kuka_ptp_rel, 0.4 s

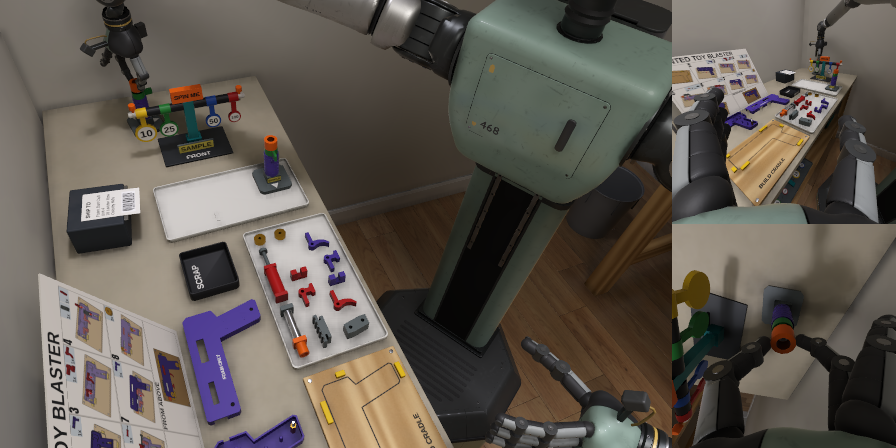R joints -57 115 -48 36 32 63 -129, 288 -883 139, -3 -3 -100, -9 -100 3, 26, tips 0 -24 145, 23 99 133, 0 20 147, -23 103 129. L joints 5 57 0 110 -57 44 126, 464 191 242, 13 -99 -7, -99 -13 -10, 126, tips 0 76 145, 23 -74 147, 0 -74 147, -23 -74 147. Torso joints 739. Base. Camera 873 137 893, -55 -36 -75, -62 78 7

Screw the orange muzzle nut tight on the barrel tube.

R: PTP_REL {A1 0.04, A2 -0.21, A3 3.14, A4 1.15, A5 -7.05, A6 0.11, A7 9.36}
R: GRIP(6.7)
R: SET_thumb({thumb_x 0.0, thumb_y 30.6, thumb_z -16.4})
R: SET_index({index_x 0.0, index_y -10.4, index_z 9.1})
R: SET_middle({middle_x 0.0, middle_y -41.9, middle_z -29.1})
R: SET_ring({ring_x 0.0, ring_y -9.2, ring_z 7.6})
L: PTP_REL {A1 0.21, A2 -0.07, A3 -0.16, A4 0.02, A5 -0.02, A6 -0.16, A7 0.09}
